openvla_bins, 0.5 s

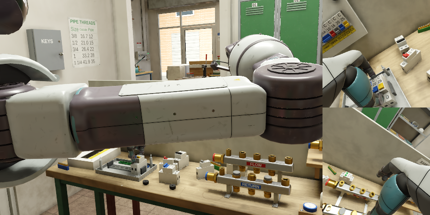R 317 29 1039, 6 98 18, 64 -18 75, 119, tips 21 -14 152, 30 130 154, 6 130 155. L -110 223 1338, 7 98 19, -46 21 -86, 23, tips 21 -28 152, 22 -86 154, 9 -56 79. Base. Camera 1421, -5 -98 -19

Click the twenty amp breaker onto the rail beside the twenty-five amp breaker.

128 128 128 128 128 128 255 128 128 128 128 128 128 128 128 128 127 119 126 128 128 128 17 128 128 128 128 128 128 128 128 128 128 128 128
